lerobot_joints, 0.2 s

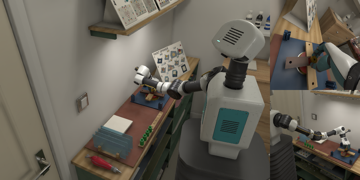R joints 40 32 43 -12 -96 103, 420 -629 89, 1 0 -100, -61 -79 0, 21, tips 14 28 124, 23 64 125, 7 65 125, -10 43 56, -22 42 51. Torso joints 443. Base. Camera 139 734 970, 25 -81 -54, -96 -29 -1
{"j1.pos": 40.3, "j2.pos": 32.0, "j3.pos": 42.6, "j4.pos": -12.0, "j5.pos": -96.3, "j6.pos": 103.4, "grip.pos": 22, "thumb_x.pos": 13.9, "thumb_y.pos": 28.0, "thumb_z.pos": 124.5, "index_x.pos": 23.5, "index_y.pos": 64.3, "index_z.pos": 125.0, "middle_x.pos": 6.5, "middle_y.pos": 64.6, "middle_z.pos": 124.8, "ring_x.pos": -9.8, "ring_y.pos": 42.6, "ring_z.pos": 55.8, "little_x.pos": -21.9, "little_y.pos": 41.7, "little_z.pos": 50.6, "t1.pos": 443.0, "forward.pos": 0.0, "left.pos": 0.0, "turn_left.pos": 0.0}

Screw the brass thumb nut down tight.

{"j1.pos": 42.4, "j2.pos": 31.6, "j3.pos": 39.3, "j4.pos": -13.0, "j5.pos": -96.5, "j6.pos": 104.7, "grip.pos": 7, "thumb_x.pos": 18.1, "thumb_y.pos": 50.9, "thumb_z.pos": 117.2, "index_x.pos": 21.6, "index_y.pos": 52.5, "index_z.pos": 121.2, "middle_x.pos": 5.8, "middle_y.pos": 54.5, "middle_z.pos": 120.8, "ring_x.pos": -10.0, "ring_y.pos": 42.6, "ring_z.pos": 55.8, "little_x.pos": -21.2, "little_y.pos": 40.9, "little_z.pos": 51.2, "t1.pos": 443.0, "forward.pos": 0.0, "left.pos": 0.1, "turn_left.pos": 0.0}
